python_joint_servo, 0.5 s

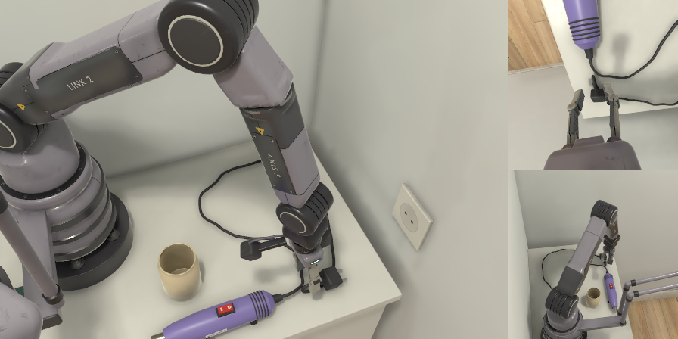R joints 38 52 110 18 14 -61, 353 -252 80, 11 1 -99, -11 99 0, 33. Camera 129 -602 810, 23 61 -76, 94 -35 0
arm.servo_j([0.655, 0.914, 1.915, 0.315, 0.244, -1.066])
arm.gripper.move(0.033)

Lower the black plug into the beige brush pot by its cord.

arm.servo_j([0.648, 1.000, 1.882, 0.396, 0.194, -1.143])
arm.gripper.move(0.000)
